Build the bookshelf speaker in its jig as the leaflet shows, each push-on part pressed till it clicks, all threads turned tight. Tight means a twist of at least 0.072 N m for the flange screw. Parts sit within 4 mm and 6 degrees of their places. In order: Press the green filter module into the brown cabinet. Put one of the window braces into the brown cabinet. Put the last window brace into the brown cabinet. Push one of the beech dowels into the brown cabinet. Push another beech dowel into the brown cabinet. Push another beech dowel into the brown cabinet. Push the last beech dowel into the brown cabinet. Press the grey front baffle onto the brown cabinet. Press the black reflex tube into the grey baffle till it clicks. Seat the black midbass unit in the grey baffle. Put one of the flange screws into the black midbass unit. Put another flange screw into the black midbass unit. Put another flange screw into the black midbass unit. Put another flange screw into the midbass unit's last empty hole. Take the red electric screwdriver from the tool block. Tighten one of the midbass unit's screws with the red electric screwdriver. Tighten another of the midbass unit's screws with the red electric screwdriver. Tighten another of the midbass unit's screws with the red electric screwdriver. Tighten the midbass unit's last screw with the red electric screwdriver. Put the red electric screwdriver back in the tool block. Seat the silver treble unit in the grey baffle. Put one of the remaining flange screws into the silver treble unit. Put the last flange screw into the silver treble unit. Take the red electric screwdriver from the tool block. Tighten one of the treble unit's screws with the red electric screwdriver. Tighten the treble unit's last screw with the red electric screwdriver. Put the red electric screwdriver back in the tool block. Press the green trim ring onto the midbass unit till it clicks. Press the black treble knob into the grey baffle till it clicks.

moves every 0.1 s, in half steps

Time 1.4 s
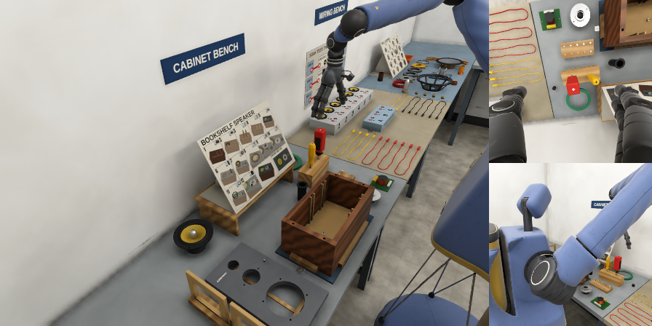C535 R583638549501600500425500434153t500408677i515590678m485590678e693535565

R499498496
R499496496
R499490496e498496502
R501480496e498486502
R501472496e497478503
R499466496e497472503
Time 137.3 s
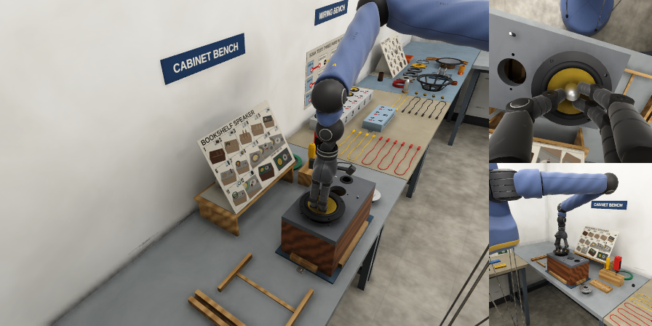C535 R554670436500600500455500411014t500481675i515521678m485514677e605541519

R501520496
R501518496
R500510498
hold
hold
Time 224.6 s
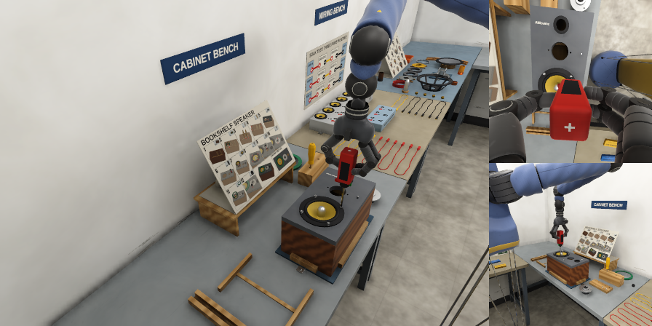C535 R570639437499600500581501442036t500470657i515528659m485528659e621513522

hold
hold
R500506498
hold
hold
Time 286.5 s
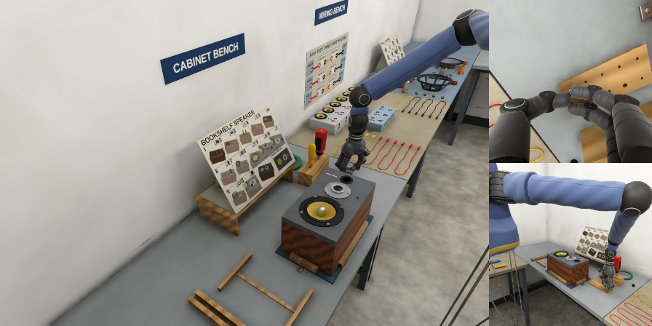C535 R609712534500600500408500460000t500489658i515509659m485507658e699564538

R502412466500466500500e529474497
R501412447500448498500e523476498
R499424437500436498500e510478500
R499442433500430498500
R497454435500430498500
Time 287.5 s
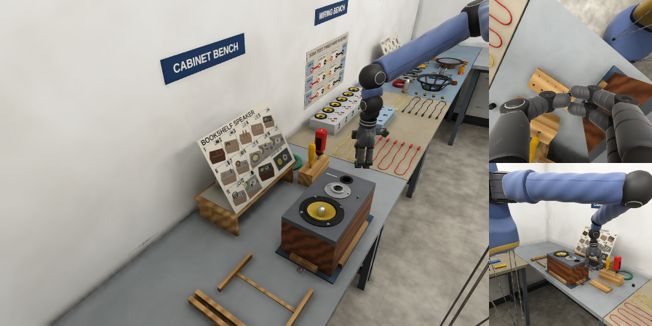C535 R608684506500600501489501401000t500489658i515509659m485507658e701556538

R485472434498430500500
R485470434500430500500
R483470436500432498500
R479472435500432498500
R476472437500432500500e447488501
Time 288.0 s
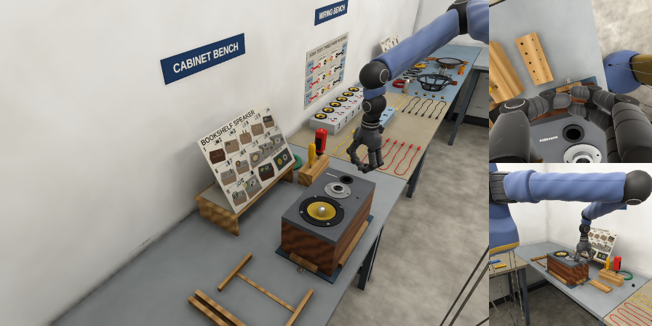C535 R603676487500600500557500418000t500489658i515509659m485507658e688554540

R476472437500430500500
R474470439500430500500
R472470438500432500500
R472472440500432498500e437486499
R467472442500430498500e428480496
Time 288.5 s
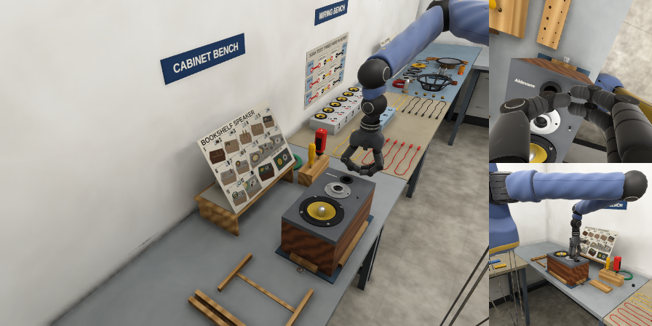C535 R596669473499600500593501463000t500489658i515509659m485507658e670551540

R465472441500430500500e424460491
R465474443500432500500e427458489
R465480445500432500500e427472486
R464490447498434500500e434490485
R469508454498442500500
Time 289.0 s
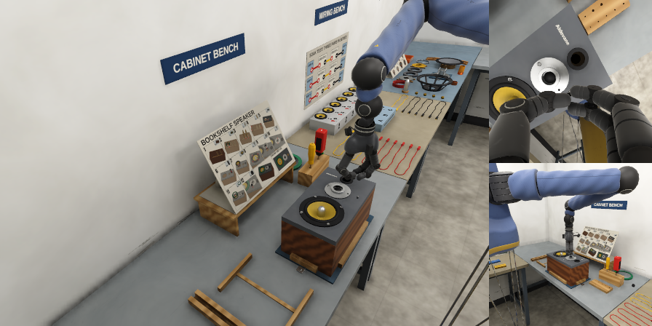C535 R586664458500600500595500533000t500489658i515509659m485507658e648542536

R475526465500454500500
R485540479500472500500
R494542489
R501526494500498502500
R501506496
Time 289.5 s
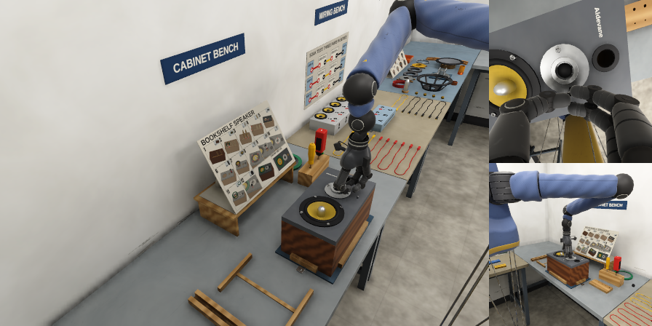C535 R582673453500600500584500554000t500489658i515509659m485507658e638548534

hold
hold
hold
R500498498
hold
R503500496
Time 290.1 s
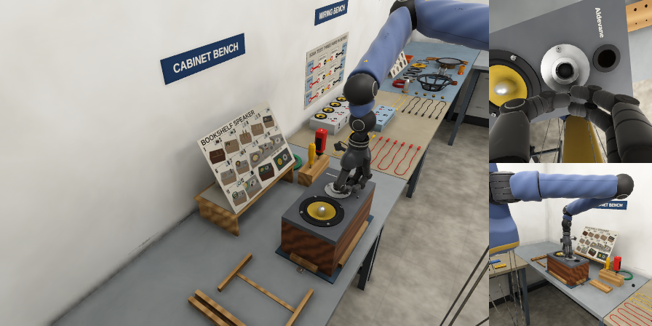C535 R582673453500600500584500554000t500489658i515509659m485507658e639548535

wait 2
R500496498
hold
R500498498
R501500496
R501504496
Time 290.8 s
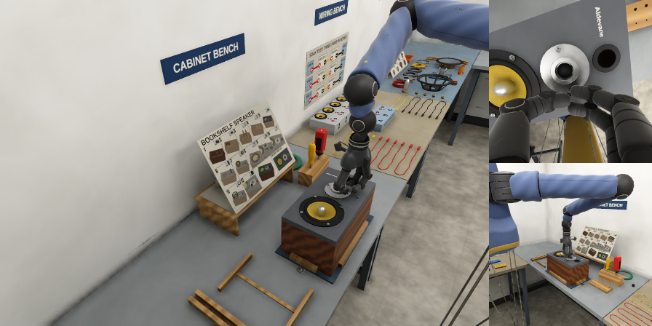C535 R582673453500600500585500553000t500489658i515509659m485507658e639548535

R500508498
R500506498
hold
R501498496
hold
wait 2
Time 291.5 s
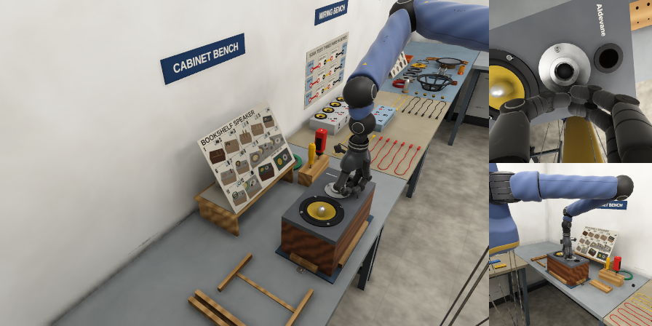C535 R582675453500600500585500553000t500489658i515509659m485507658e638549535

R501504496
R501510496e502506500
R501508496e502504500
Re504500501
hold
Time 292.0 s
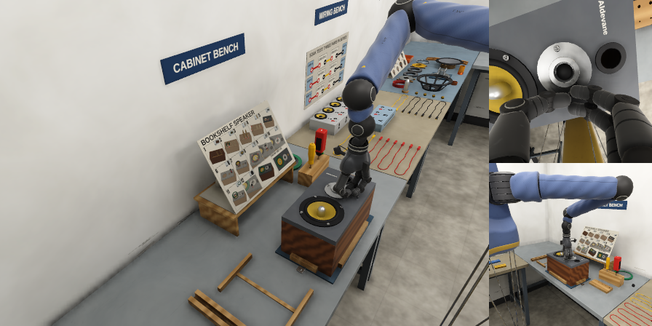C535 R582677453500600500585500553000t500489658i515509660m485507658e637550534

hold
hold
R501498496t500501500i500497499
Rm500501501
R501496494
Ri500497498
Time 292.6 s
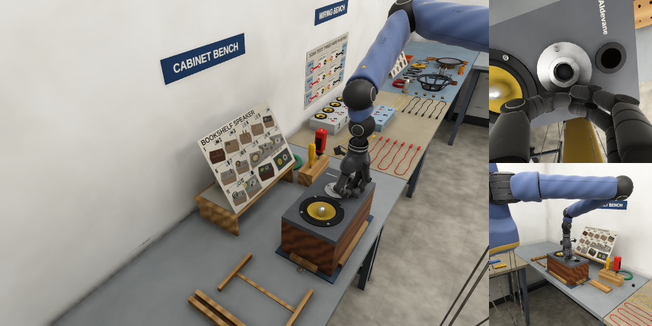C535 R582677453500600500585500553000t500489659i515509660m485507659e637550534

Rm500499500
Ri500496498
Ri500497498
Ri500499499m500501500
Rt500499500i500501500
Rt500497500i500502500m500503500
R501498496t500496500i500503500m500504500
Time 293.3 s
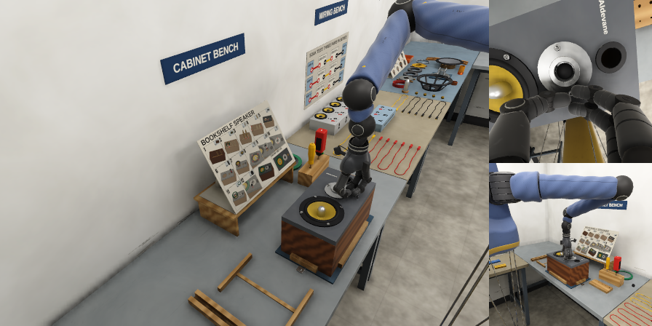C535 R582677453500600500585500553000t500488659i515510660m485508659e637550534

Rt500495500i500504500m500505500
Rt500494500i500507500m500508501
Ri500507499
Ri500504500
Ri500501500
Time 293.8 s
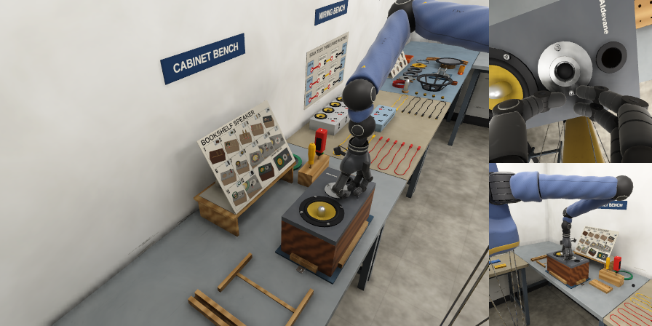C535 R582677453500600500584500553014t500481659i515518660m485517660e637550534

Ri500499500m500501500
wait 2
R502472500t500496500i500504500m500505500
R501444508500504500500t500487501i500512500m500513500
R498432534500512500500t500482503i500518503m500518503
R497436562500522498500
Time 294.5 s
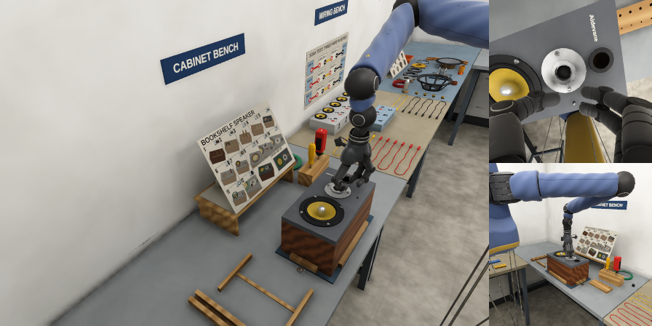C535 R581668456499600500587501550037t500469660i515528661m485529661e643545536

R498446585500530498500e592472520
R497458599500534500500e593482514
R494468607500538500500e587492511
R494474607500538500500e580498508
R494476607502538500500e572500506
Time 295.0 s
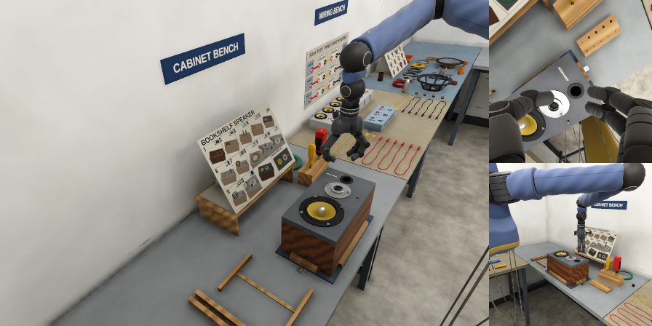C535 R580658483500600499598501521052t500462662i515536663m485536663e666540539

R496478607502538498500e560502504
R496476607502538498500e552502503
R496476607502538500500e543502499
R496476607502538500500e538490501
R494476607502536500500e525480498
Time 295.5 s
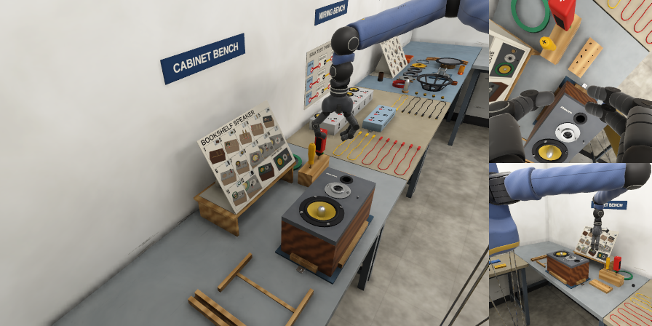C535 R579652512500600499599500485052t500462662i515536663m485536663e679539540

R494476607502536500500e519484497
R494478608502538500500e513496498
R496484609502538500500e508502499
R494494605504536501500e494506501
R495514586504530499500e487508502
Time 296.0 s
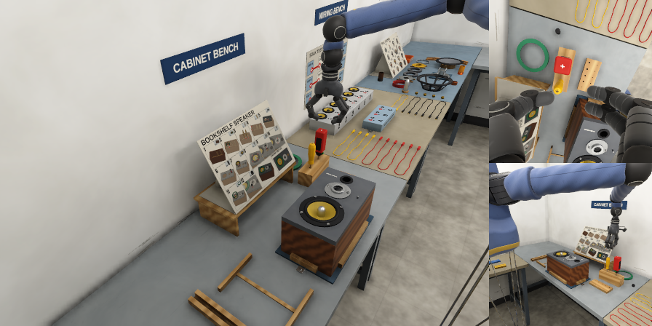C535 R577649539500600499589500455052t500462662i515536663m485536663e682537539

R497530564502524500500
R498544534502514500500
R500544512
R500528498
hold
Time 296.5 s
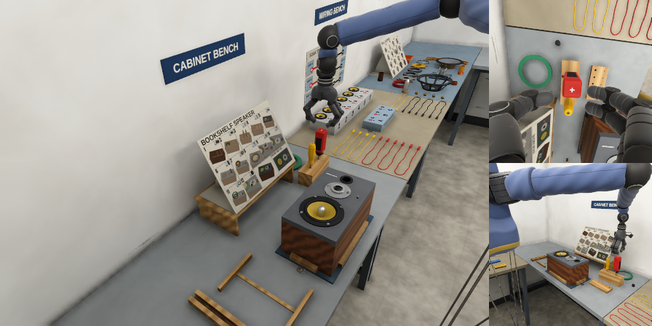C535 R576658552500600499582499443052t500462662i515536663m485536663e679540540

hold
R503496496
R502502498
R503526496500502500500
R503554494
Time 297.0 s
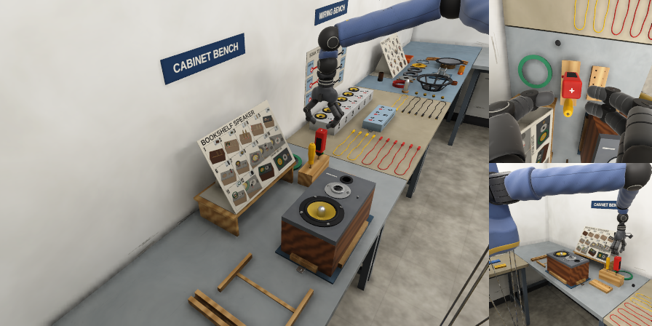C535 R577660552500600500582500443052t500462662i515536663m485536663e679541540

R501574494e479524503
R501582494e475524502
R501574496
R503560496
R503528496
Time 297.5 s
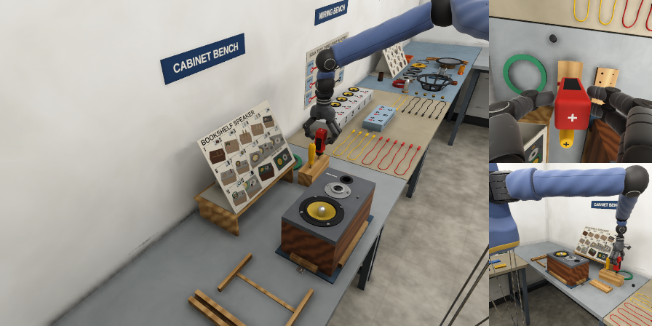C535 R577680551501600499582499442052t500462662i515536663m485536663e674547540

R503506496
R503496496
Rt500506497i500496497m500496497
Ri500495497
Rm500496498
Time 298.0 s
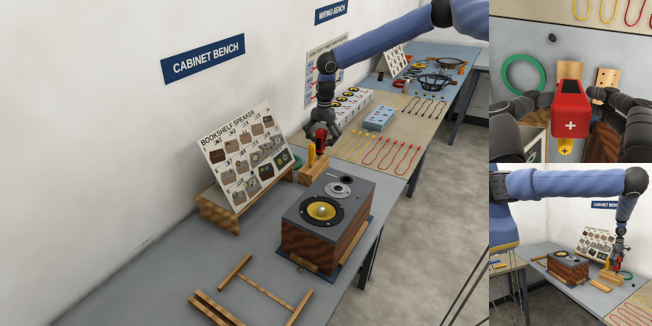C535 R577682551500600500582500442045t500466659i515533661m485533661e674548540

Ri500495499m500495499
Ri500495500m500495500
Rt500503500i500495500m500495500
Rt500505498i500498499m500498499
Rt500513495i500493497m500493497
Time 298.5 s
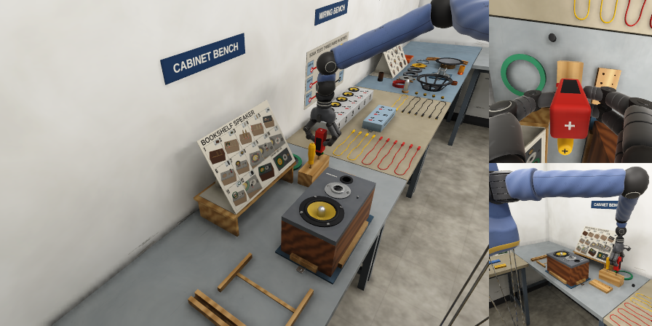C535 R577682551500600500582500442039t500468659i515529660m485529660e674548540

Rt500520491i500487494m500487494
Rt500520490i500485493m500484493
Rt500520491i500484493
hold
hold
hold
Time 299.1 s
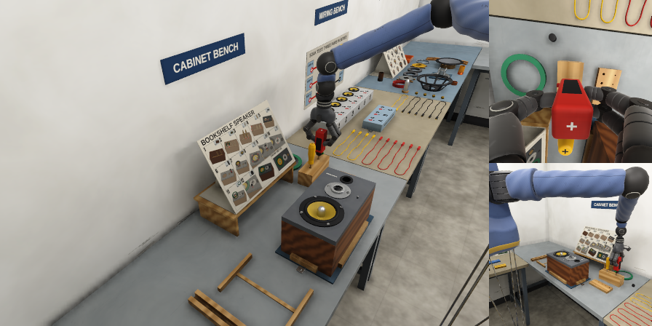C535 R577683551500600500582500442036t500471658i515529660m485529660e674548540

R501468496
R501438496
R501416496
R501406494
R498404486e511468498
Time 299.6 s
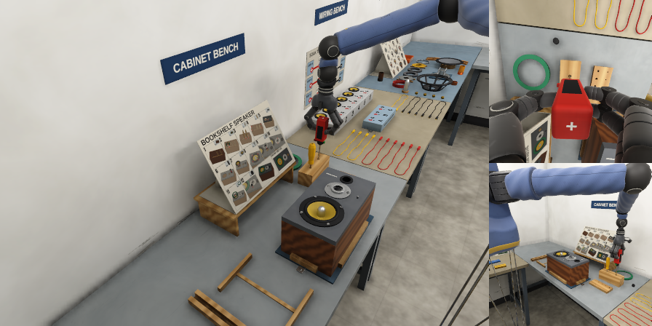C535 R577665551499600500582500442036t500471658i515529660m485529660e679544540

R497410473
R493418448
R489426421
R488438405
R487446398e476476498
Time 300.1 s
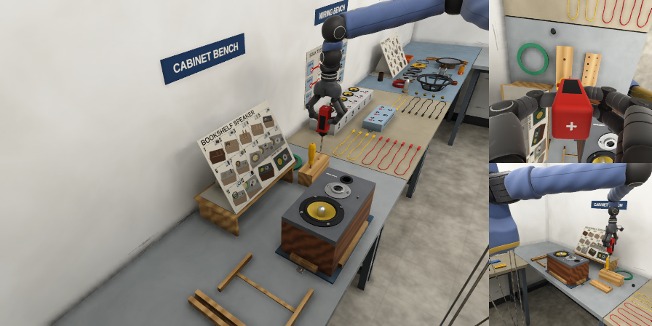C535 R575647534499600500582501442036t500471658i515529660m485529660e681537539

R488456392498500498500e465456494
R486458390e465458494
R486460392498500498500e459456491
R486458392e459452491
R486458392e457460491
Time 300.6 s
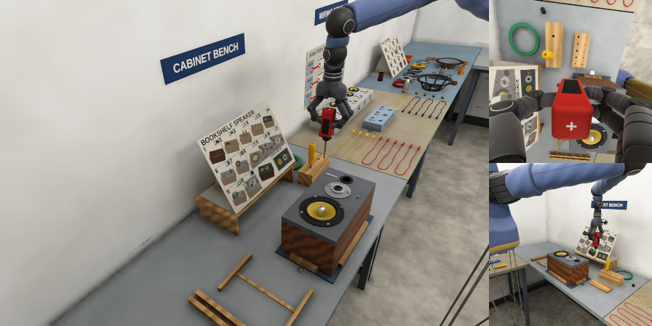C535 R571637506500600500581500442036t500471658i515529660m485529660e671525537

R488458392e457468491
R486458390496500497500e448454485
R486460390e443440478
R484466390e439450477
R486476392e440470482
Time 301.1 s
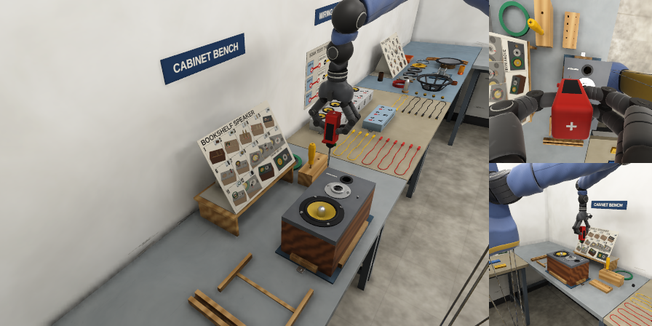C535 R568629481501600500581499442036t500471658i515529660m485529660e656512533

R490496407e444488486
R492516428e453504492
R495534457e468518499
R499540480e483524503
R501526492
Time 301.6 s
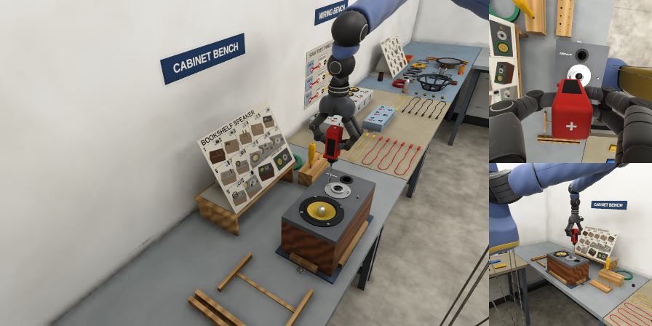C535 R566634466502600499581498442036t500471658i515529660m485529660e643512530

hold
hold
hold
R498498498
R496504499
